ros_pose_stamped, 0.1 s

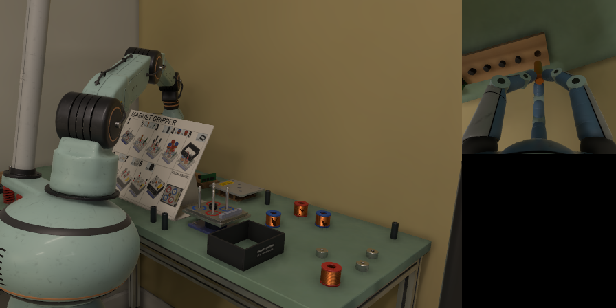R 575 419 116, 15 3 -99, 75 64 14, 10, tips 0 -13 146, 13 6 146, -11 6 146. Base. Camera -556 -921 472, 72 66 -22, 68 -73 5
pose: {position: {x: 0.5754, y: 0.4190, z: 0.1157}, orientation: {x: 0.419, y: 0.905, z: 0.047, w: 0.061}}
gripper: {position: 0.0103}
thumb: {thumb_x: 0.0000, thumb_y: -0.0129, thumb_z: 0.1460}
index: {index_x: 0.0125, index_y: 0.0064, index_z: 0.1460}
middle: {middle_x: -0.0108, middle_y: 0.0062, middle_z: 0.1465}
base: {forward: 0.0000, left: 0.0000, turn_left: 0.000}

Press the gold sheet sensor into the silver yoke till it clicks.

pose: {position: {x: 0.5758, y: 0.3794, z: 0.1262}, orientation: {x: 0.420, y: 0.905, z: 0.044, w: 0.059}}
gripper: {position: 0.0000}
thumb: {thumb_x: 0.0000, thumb_y: -0.0033, thumb_z: 0.1409}
index: {index_x: -0.0005, index_y: -0.0005, index_z: 0.1381}
middle: {middle_x: 0.0024, middle_y: -0.0015, middle_z: 0.1385}
base: {forward: -0.0002, left: 0.0000, turn_left: 0.000}
